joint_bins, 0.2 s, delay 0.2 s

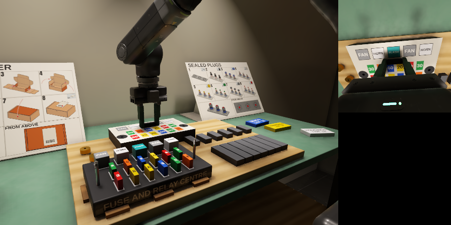R joints -20 56 66 0 58 21, 654 145 71, -1 0 -100, -2 -100 0, 43. Torso joints 466. Camera 71 415 270, 83 -50 -25, -51 -86 0

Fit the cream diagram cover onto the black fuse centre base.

121 112 139 128 132 135 77 128
